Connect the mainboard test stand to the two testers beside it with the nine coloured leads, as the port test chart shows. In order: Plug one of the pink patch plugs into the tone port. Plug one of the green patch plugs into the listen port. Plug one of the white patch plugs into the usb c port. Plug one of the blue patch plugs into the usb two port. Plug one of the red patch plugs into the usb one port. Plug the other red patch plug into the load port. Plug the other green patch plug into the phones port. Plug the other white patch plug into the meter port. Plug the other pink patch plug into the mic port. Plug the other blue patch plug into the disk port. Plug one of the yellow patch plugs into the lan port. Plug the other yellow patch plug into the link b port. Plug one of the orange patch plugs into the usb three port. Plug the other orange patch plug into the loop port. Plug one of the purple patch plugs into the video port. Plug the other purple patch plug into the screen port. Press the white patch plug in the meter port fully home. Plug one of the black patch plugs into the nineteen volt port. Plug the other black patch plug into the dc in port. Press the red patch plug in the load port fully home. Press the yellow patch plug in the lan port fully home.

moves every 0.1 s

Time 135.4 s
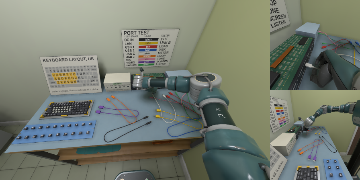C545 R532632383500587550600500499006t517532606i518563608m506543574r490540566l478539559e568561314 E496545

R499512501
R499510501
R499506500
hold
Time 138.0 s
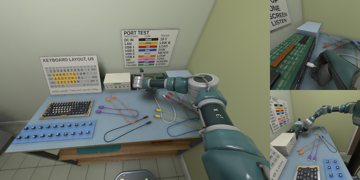C545 R532633385500587550600500500000t516538606i519557608m506544575r490540566l479539559e567562315 E496545

R498498506500503500500
R498497506
hold
Rt503499501
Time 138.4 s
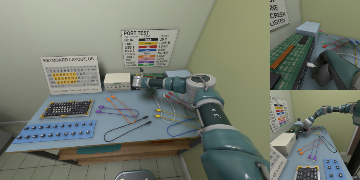C545 R532633386501587549600500498000t516538606i518557608m506543575r490540566l479539559e565563316 E496545

Ri500498500
R499498504501499500500
R499498502501497500500
R499498499501496500500t504499501i500498500
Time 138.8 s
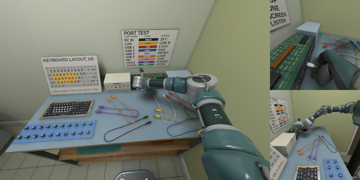C545 R532633385500587550600500500000t516538606i518557608m506543574r490540566l479539559e566563315 E496545

R499498497500496500500
R499498497500497500500
hold
R499499498
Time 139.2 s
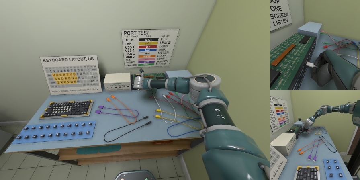C545 R532633384498587550600500503000t518538606i519556608m506543574r490540566l479539559e568562314 E496545

hold
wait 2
R499499499t501494500i499506499
Rt501490502i499508499
R498499500t499492501i499507500
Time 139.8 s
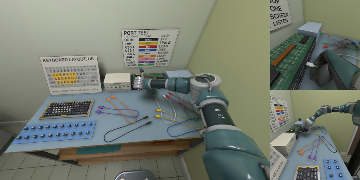C545 R532633384498587550600500503005t520532607i518561607m506543574r490540566l479539559e568562314 E496545

R498498499t498498499
R499493498
R500487497i500499500e502491500
R500482494t499501500i500499500
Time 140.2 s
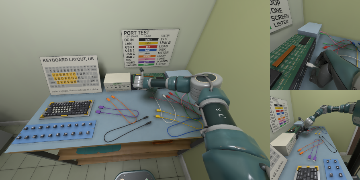C545 R532631384498587550600500503008t518530606i518564608m506543574r490540566l479539559e569560314 E496545

R500480491
R500483490
R501486491
R500492494
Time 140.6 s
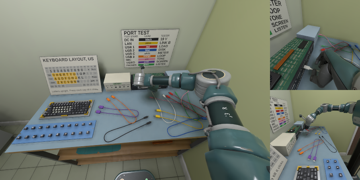C545 R532624381498587550600500503007t517531606i518563608m506543574r490540566l479539559e572556313 E496545

hold
hold
hold
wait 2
R502499498500501500500
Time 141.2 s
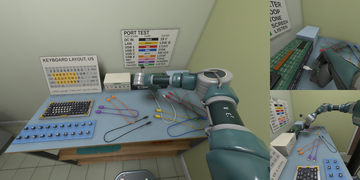C545 R532623380498587550600500503007t517531606i518563608m506543574r490540566l479539559e572555313 E496545

R515499496500507501500e507498498
R539498491500516502500
R565496483499527502500
R586494471498538503500
